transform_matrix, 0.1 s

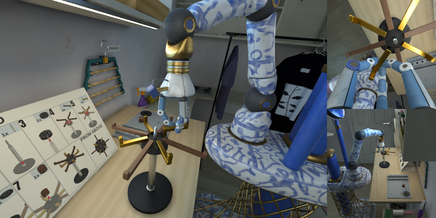R 338 305 1099, -11 6 -99, 58 -81 -11, 8, tips 0 -17 146, 6 7 143, -8 7 143. Base. Camera 278 676 1316, 24 -88 -41, -95 -30 9
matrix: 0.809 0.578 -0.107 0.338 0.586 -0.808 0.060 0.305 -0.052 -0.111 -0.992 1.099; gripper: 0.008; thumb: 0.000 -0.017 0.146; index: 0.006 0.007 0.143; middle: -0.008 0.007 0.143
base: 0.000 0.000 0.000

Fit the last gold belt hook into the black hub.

matrix: 0.777 0.620 -0.109 0.340 0.627 -0.776 0.063 0.303 -0.046 -0.118 -0.992 1.099; gripper: 0.000; thumb: 0.000 -0.008 0.142; index: 0.003 0.002 0.141; middle: -0.005 0.003 0.141
